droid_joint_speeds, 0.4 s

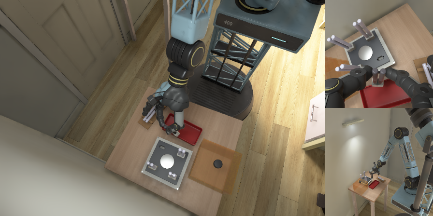R joints 29 29 21 133 2 -11 101, 667 -75 166, 54 4 -84, -36 -89 -27, 19, tips 0 -22 175, 30 97 175, 0 20 177, -30 97 175. Torso joints 534. Camera 839 55 783, -33 -26 -91, -51 86 -6

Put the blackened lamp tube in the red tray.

[0.01, 0.07, -0.10, -0.25, 0.56, 0.83, 0.49, 0.97, 0.000, 0.000, 0.000, 0.000, 0.000, 0.000, 0.000, 0.000, 0.000, 0.000, 0.000, 0.000, 0.000]
